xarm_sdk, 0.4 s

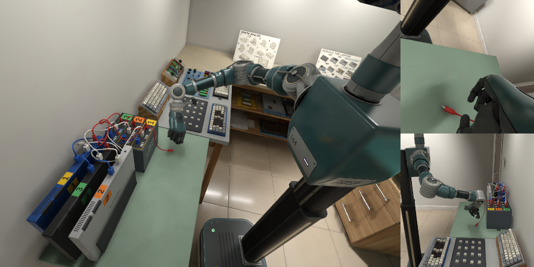R 442 -293 77, 30 11 -95, -46 89 -5, 13, tips 17 27 106, 17 67 108, 7 43 75, -10 41 65, -21 39 60. Base. Camera 440 329 716, -14 -72 -68, -99 4 16
arm.set_servo_cartesian([442.4, -293.1, 77.1, -177.1, 18.5, -151.6])
arm.set_gripper_position(116)
arm.move_thumb(17.1, 27.2, 106.2)
arm.move_index(17.4, 67.2, 107.8)
arm.move_middle(6.6, 43.3, 74.7)
arm.move_ring(-10.0, 40.7, 65.4)
arm.move_little(-21.5, 38.6, 59.8)
base.move(0.0, 0.0, 0.0)

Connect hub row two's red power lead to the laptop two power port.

arm.set_servo_cartesian([448.1, -283.1, 26.1, -176.3, 11.1, -147.3])
arm.set_gripper_position(115)
arm.move_thumb(17.1, 27.8, 106.3)
arm.move_index(16.8, 67.4, 107.7)
arm.move_middle(6.6, 43.3, 74.8)
arm.move_ring(-10.0, 40.7, 65.2)
arm.move_little(-21.0, 39.2, 58.9)
